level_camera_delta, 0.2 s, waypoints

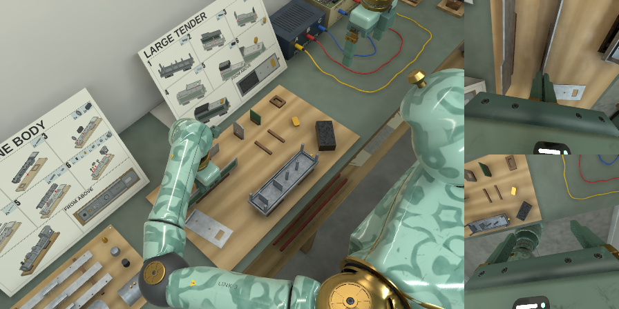R 277 667 739, 0 100 0, 71 0 71, 110. L -117 890 499, 0 100 0, 72 0 -69, 2. Base. Camera 948, -4 83 55, 100 4 0

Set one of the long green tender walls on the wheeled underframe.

R500500501 L510460500500500500498 B500500500
